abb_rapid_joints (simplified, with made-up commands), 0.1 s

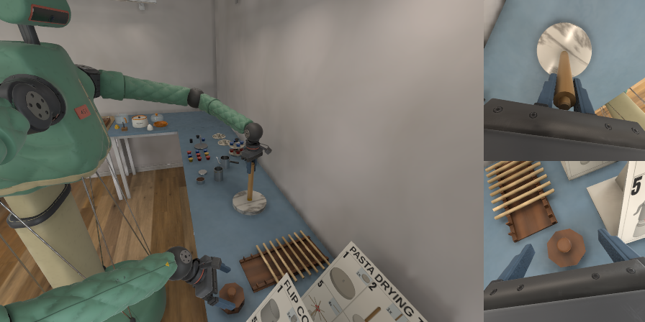R joints 10 80 -50 119 5 -40 -98, 608 -515 95, 71 -5 -71, -7 -100 0, 110. L joints 76 23 -91 87 78 -83 8, 818 -17 221, 0 0 -100, -84 -55 0, 27. Torso joints 871. Base. Camera 534 -930 789, 22 85 -48, 97 -23 3
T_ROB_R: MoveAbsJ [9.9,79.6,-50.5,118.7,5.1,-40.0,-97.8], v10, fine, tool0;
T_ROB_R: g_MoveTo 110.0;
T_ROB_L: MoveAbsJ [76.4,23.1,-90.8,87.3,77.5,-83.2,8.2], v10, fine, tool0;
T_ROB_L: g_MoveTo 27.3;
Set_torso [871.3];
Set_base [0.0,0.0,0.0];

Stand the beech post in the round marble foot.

T_ROB_L: MoveAbsJ [77.5,22.9,-92.4,87.1,78.5,-82.1,-18.5], v80, fine, tool0;
T_ROB_L: g_MoveTo 0.0;
